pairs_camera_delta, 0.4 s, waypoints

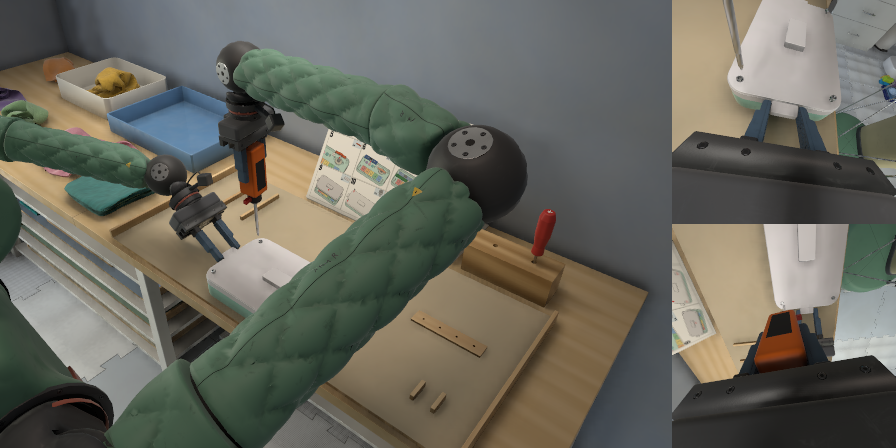R -165 -105 1097, 0 81 59, -53 50 -68, 42. L -233 55 1185, 63 77 -7, -63 46 -63, 36. Camera 802, 1 -81 -59

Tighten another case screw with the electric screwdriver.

R: position x=-44 y=+28 z=-47 rotation rx=-0.3 ry=+1.1 rz=+0.6 grip=-10 | L: position x=+0 y=+0 z=+0 rotation rx=+0.1 ry=-0.2 rz=+0.1 grip=-10
